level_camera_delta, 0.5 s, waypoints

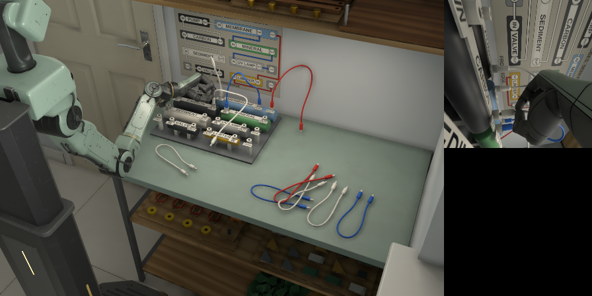R -78 1129 1653, 85 50 -16, 40 -41 82, 0, tips 18 48 130, 25 65 132, 8 55 75, -14 52 67. Base. Camera 1249, -3 65 76, 100 4 0

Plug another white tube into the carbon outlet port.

R497522502499500501501t508526481i506475482m500500499r500500500 B500500500
